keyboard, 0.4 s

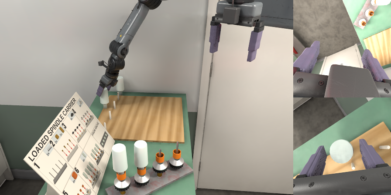R -251 613 1224, -44 87 24, 47 0 88, 72. L 220 200 619, 0 100 0, -73 0 69, 94. Base. Camera 738, -1 47 88, 100 1 0

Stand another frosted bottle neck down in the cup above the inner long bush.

R> x38
